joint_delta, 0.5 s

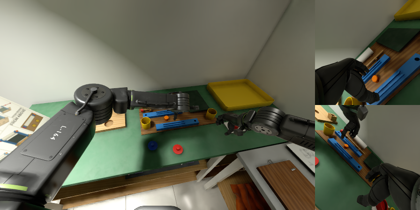R joints 89 84 -105 126 57 -45 40, 449 -307 154, 0 0 -100, 97 26 0, 45, tips 12 11 105, 17 68 105, 4 68 105, -11 68 102, -23 71 92. L joints 86 0 -105 77 51 -76 96, 561 -88 129, 0 1 -100, -99 -14 0, 56, tips 13 -5 105, 18 -73 106, 3 -74 105, -11 -74 102, -23 -76 91. Torso joints 712. Base. Head 0 45. Camera 135 -3 624, 71 0 -71, 0 -100 0

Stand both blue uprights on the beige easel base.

R501500501501501499500499t500500500i500500500m500500500r500500500l500499500 L363404556309384522457499t500500500i500500500m500500500r500500500 T499 B500500500 E499500
